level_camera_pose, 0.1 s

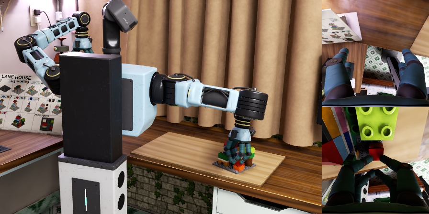R 307 640 1534, -14 98 -14, 67 -1 -74, 13, tips 19 -13 130, 19 17 132, -19 5 130, -19 -6 130. L -369 347 1969, 0 100 0, 94 0 -33, 112, tips 19 66 131, 19 -66 131, -19 -66 131, -19 66 131. Base. Camera 1453, 0 27 96, 100 -1 0
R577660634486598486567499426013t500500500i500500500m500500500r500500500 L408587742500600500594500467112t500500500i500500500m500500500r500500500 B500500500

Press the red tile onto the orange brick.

R577661634486598486567499426000t500510496i500482492m500485492r500514493
